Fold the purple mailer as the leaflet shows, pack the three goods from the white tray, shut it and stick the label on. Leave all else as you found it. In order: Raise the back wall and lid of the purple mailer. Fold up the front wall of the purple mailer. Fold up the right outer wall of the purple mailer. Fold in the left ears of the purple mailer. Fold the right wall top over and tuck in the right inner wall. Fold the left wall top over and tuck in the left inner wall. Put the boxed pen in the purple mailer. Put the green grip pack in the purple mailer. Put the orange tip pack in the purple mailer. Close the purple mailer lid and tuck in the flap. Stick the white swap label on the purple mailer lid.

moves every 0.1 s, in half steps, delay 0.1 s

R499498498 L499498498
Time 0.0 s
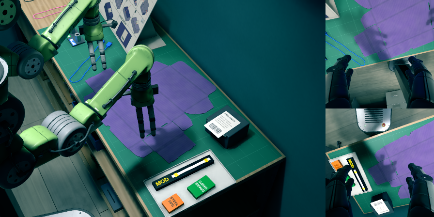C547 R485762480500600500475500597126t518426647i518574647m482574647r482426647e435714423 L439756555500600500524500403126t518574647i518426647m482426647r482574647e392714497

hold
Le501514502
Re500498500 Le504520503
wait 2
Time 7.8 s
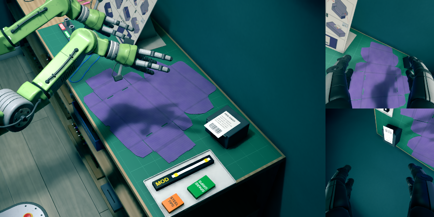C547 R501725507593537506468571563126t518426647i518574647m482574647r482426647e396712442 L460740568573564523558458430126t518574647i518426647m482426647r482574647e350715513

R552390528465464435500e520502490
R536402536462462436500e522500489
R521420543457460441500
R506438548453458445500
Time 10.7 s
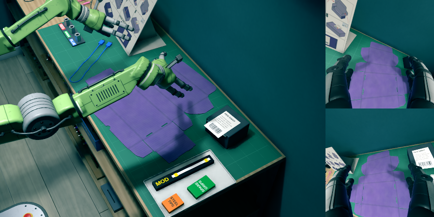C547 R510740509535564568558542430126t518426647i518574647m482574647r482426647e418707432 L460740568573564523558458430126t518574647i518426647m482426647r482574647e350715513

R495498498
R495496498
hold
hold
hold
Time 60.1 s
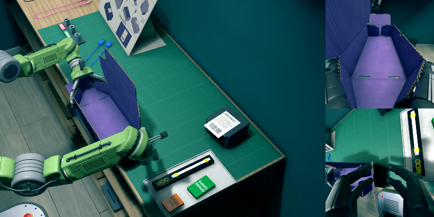C547 R488778460511581558541550423032t519476646i518524646m482524646r482476647e407748414 L432801540547536420414500449126t519589637i518413639m482413638r482587638e355753534

R522530471502494499500
R511534486510500502500
R500544500518504505500
R491550509523506506500
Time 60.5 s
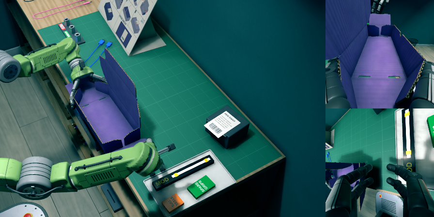C547 R492785455508578562542554427032t519476646i518524646m482524646r482476647e412749411 L432801540547536420414500449126t519589637i518414639m482412638r482587638e355753534

R486550516526506507500
R483542524526506507500
R479534530526506507500
R484520521518504505500
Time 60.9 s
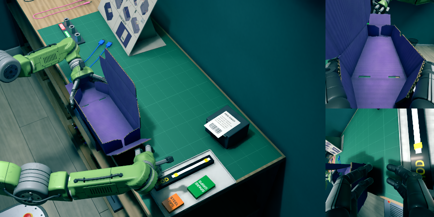C547 R490794460507566575537568436032t519476646i518524646m482524646r482476647e409754410 L432801540547536420414500449126t519589637i518414639m482412638r482587638e355753534

R491510509
hold
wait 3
R497496499
R496496497 L495498498
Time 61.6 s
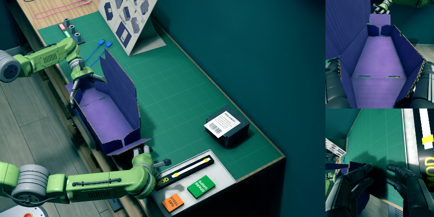C547 R489796462507562578535572440032t519476646i518524646m482524646r482476647e407756410 L432801540547536420414500449126t519589637i518414639m482412638r482587638e355753534

hold
R496498497
hold
hold
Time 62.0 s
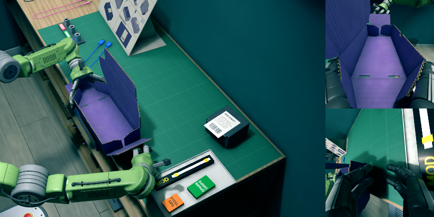C547 R488796462507562578535572440032t519476646i518524646m482524646r482476647e407756410 L432801540547536420414500449126t519589637i518414639m482412638r482587638e355754534

R500496500
R501490506503498501500
R488470526506498504500
R475454544512500505500
R468452552515500508500
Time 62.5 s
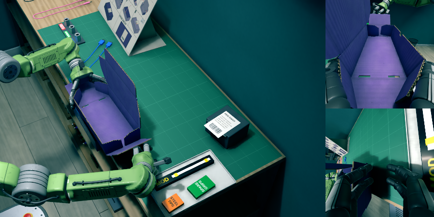C547 R488793464505561579534573441032t519476646i518524646m482524646r482476647e407756410 L432801540547536420414500449126t519589637i518414639m482412638r482587638e355754534

R468464549516500510500
R471474545516498510500
R472482543518498509500 L499498498
R472490543515500508500
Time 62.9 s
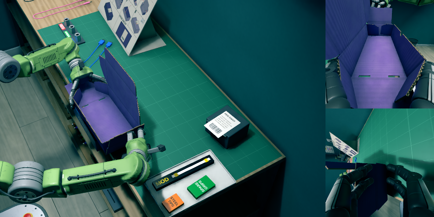C547 R481785475502551586529582450032t519476646i518524646m482524646r482478646e403756412 L432801540547536420414500449126t519590637i518413638m482412638r482587638e355754534

R472494543512502507500
R474492537504504500500r500497500
R475492535496506491500
R477496531481508480500r500495501
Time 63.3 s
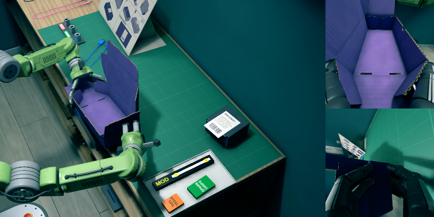C547 R477783482501546589526586456032t519476646i518524646m482524646r482479646e400757413 L432801540548536420414500449126t519591636i518411637m482412638r482587638e355754535

R478504529471512472500
R483510524472512471500r500491502
R484516521481512476500r500487504 Lt500497502i500507504m500501500
R486520518483508479500r500483505 Lt500496503i500510506m500503501r500497502
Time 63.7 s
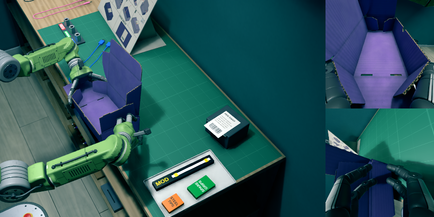C547 R474783487515557581535573442032t519476646i518524646m482524646r482486643e392758414 L431801541548535420414500449126t518593635i518409636m482412638r482587638e355753535

R486520518481506480500r500479505 Lt501494503i500512507m500505502r500493504
R486518520476506478500r500476506 Lt501490506i500514508m500506503r500492504
R484516521472506476500r500472506
R483514524463506471500r500468506 Lm500503502
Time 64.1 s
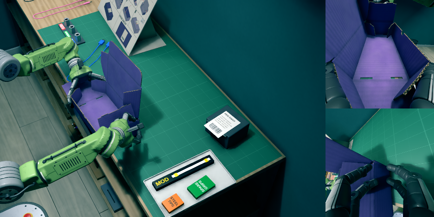C547 R473787489528565570542558430032t519476646i518524646m482524646r482492642e385760415 L431801542548535419414500449126t517592634i518409636m482418641r482587638e355753536

R481512525456506466500r500463507 Lm500502501
R481508525454504460500r500458507
R480514523454504460500r500454508
R483526520459504467500r500449508
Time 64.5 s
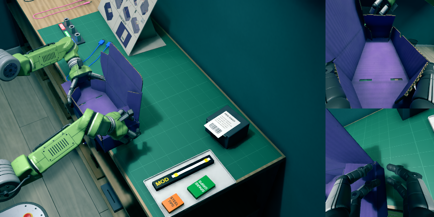C547 R472787491545573552550528418032t519476646i518524646m482524646r482495640e382759416 L431801542547535419414500449126t518591635i518410636m482420642r482587638e355753536

R486536518470502475500r500445507
R489546514482500482500r500441507
R490554512492500488500r500438506
R493560508499500494500t499498501r500437507
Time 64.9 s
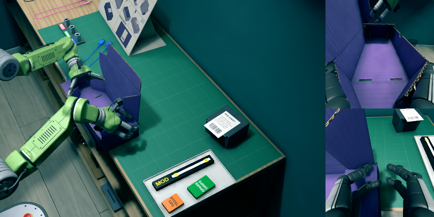C547 R471787492562570535552498414030t519478646i518524646m482524646r482497638e380761417 L430800541548535419414500449126t518590636i518410636m482420642r482586639e355753536

R494566505502500495500t499501501i500498500m500498500r500465513
R496576504503502496500t500503501i500496500m500495500r500481512
R499584503501502497500t500504500r500485511
R502590495499502498500t500503501i500496501m500495500r500484513
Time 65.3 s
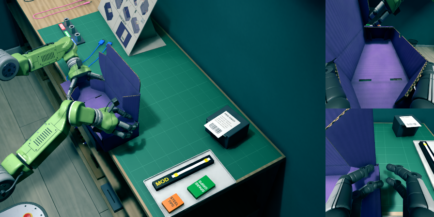C547 R471788494566565538552498414023t518482646i518521646m482521646r482506632e378762416 L430800541548535419414500449126t518590636i518411637m482420642r482585639e355753536

R505592487499500498500t500503500i500496500m500495500r500481515
R510506497499500503500t500503501i500496500m500495500r500480517 L508506498501500502500i500510505r500494503 B500500500
Rt500503501i500495500m500499500r500478519
Rt500503501i500495500m500500499r500481516 Li500507504r500493503
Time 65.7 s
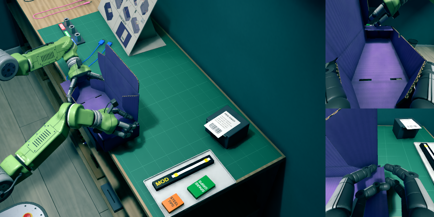C547 R471788495567564538552496415014t518487646i518517646m482519647r482512630e378762416 L430800542548535419414500449126t518587638i518414639m482420642r482585639e355753536

Rt500504500i500495500r500487510 Lt500498501
R496514500t500505500i500495500r500487510
R497514499507500505500t500491500i500504500m500497500r500469511 L499498494500500500500t500499500i500504502r500498501
R499512498515496517500t500482500i500511500m500502500r500457510 L499500494497498499500t500501500i500501501r500501500
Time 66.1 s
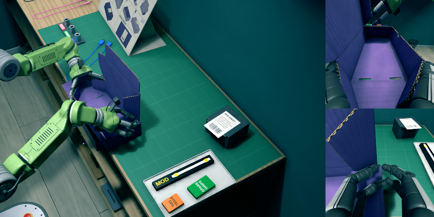C547 R472787495567564538552497414003t518492646i518512647m482521647r482510637e379762416 L431800542548535420414500449126t518586639i518413638m482420642r482583640e355753536

R498510496522494527500t500479499i500512500m500504500r500449510 L499500494496498497500t500501499i500500499m500499499r500501499
R496510497524494531500t500484499r500446509 L501500493496496497500t500501499i500499499m500498498r500501499
R495508498525494532500t500492499r500447507 L503498492496494497500t501499500i500499499m500497498r500499500
R493506499528494533500t500497500i500500499m500499499r500461507 L505498491496492497500
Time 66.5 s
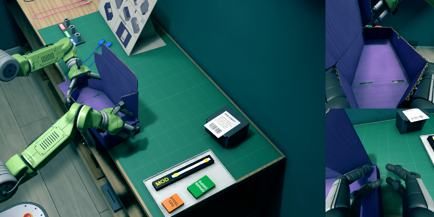C547 R473787494554568549553518417038t518469646i518523647m482524647r482491641e381761416 L430801542550532419415500448126t517594632i518412637m482419641r482591635e354754536

R492504497528492533500t500509499i500489497m500488496r500492504 L508498489497492499500t501498502i500499500m500494498r500498502
R494512492525492532500t500521495i500473489m500473488r500524492 Lt501495504i500509505m500503502r500492505
R505506491526494530500t500531488i500461478m500461478r500552476 L502500495500496500500t500497501i500510505m500504502r500494503
R505506491524494531500t500525489i500467480m500467480r500547474 Lt500496502i500510505m500507503r500493503
